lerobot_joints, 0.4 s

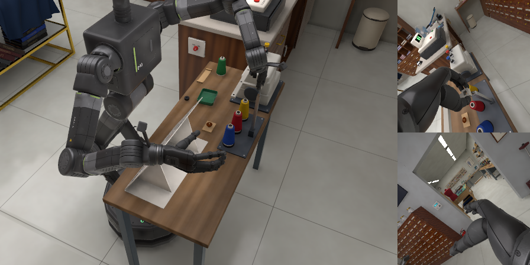R joints 12 48 19 109 -94 44 -121, 502 -353 486, 46 88 -7, 89 -46 6, 96, tips 15 -12 123, 21 106 124, 4 106 125, -13 107 122, -28 104 102. L joints 111 20 -120 83 -86 102 -30, 504 199 321, 2 -1 -100, 8 -100 1, 17, tips 15 -29 124, 24 -60 126, 6 -62 125, -10 -38 59, -21 -39 53. Torso joints 386. Base. Camera 748 -1006 1240, -28 64 -71, 91 42 3
{"right_j1.pos": 11.9, "right_j2.pos": 48.5, "right_j3.pos": 18.8, "right_j4.pos": 108.7, "right_j5.pos": -93.7, "right_j6.pos": 44.3, "right_j7.pos": -121.3, "right_grip.pos": 100, "right_thumb_x.pos": 14.9, "right_thumb_y.pos": -12.0, "right_thumb_z.pos": 123.1, "right_index_x.pos": 21.1, "right_index_y.pos": 105.7, "right_index_z.pos": 124.2, "right_middle_x.pos": 3.9, "right_middle_y.pos": 106.3, "right_middle_z.pos": 125.3, "right_ring_x.pos": -12.5, "right_ring_y.pos": 106.7, "right_ring_z.pos": 121.6, "right_little_x.pos": -28.1, "right_little_y.pos": 104.4, "right_little_z.pos": 102.2, "left_j1.pos": 110.7, "left_j2.pos": 20.0, "left_j3.pos": -120.4, "left_j4.pos": 83.1, "left_j5.pos": -86.1, "left_j6.pos": 102.0, "left_j7.pos": -29.6, "left_grip.pos": 17, "left_thumb_x.pos": 14.7, "left_thumb_y.pos": -29.4, "left_thumb_z.pos": 124.2, "left_index_x.pos": 23.8, "left_index_y.pos": -60.4, "left_index_z.pos": 125.8, "left_middle_x.pos": 6.0, "left_middle_y.pos": -61.7, "left_middle_z.pos": 124.8, "left_ring_x.pos": -10.0, "left_ring_y.pos": -37.9, "left_ring_z.pos": 58.5, "left_little_x.pos": -21.1, "left_little_y.pos": -39.3, "left_little_z.pos": 52.6, "t1.pos": 386.4, "forward.pos": 0.0, "left.pos": 0.0, "turn_left.pos": 0.0}

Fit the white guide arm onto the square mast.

{"right_j1.pos": 11.9, "right_j2.pos": 48.5, "right_j3.pos": 18.8, "right_j4.pos": 108.6, "right_j5.pos": -93.6, "right_j6.pos": 44.3, "right_j7.pos": -121.3, "right_grip.pos": 100, "right_thumb_x.pos": 14.9, "right_thumb_y.pos": -12.0, "right_thumb_z.pos": 123.1, "right_index_x.pos": 21.1, "right_index_y.pos": 105.6, "right_index_z.pos": 124.3, "right_middle_x.pos": 3.9, "right_middle_y.pos": 106.3, "right_middle_z.pos": 125.3, "right_ring_x.pos": -12.6, "right_ring_y.pos": 106.7, "right_ring_z.pos": 121.6, "right_little_x.pos": -28.2, "right_little_y.pos": 104.3, "right_little_z.pos": 102.2, "left_j1.pos": 110.3, "left_j2.pos": 20.9, "left_j3.pos": -121.4, "left_j4.pos": 85.1, "left_j5.pos": -89.3, "left_j6.pos": 99.7, "left_j7.pos": -32.2, "left_grip.pos": 2, "left_thumb_x.pos": 17.3, "left_thumb_y.pos": -49.5, "left_thumb_z.pos": 117.5, "left_index_x.pos": 22.1, "left_index_y.pos": -50.1, "left_index_z.pos": 122.7, "left_middle_x.pos": 5.4, "left_middle_y.pos": -53.3, "left_middle_z.pos": 121.2, "left_ring_x.pos": -10.3, "left_ring_y.pos": -37.8, "left_ring_z.pos": 58.6, "left_little_x.pos": -20.4, "left_little_y.pos": -39.4, "left_little_z.pos": 52.4, "t1.pos": 386.3, "forward.pos": -0.1, "left.pos": 0.1, "turn_left.pos": 0.0}
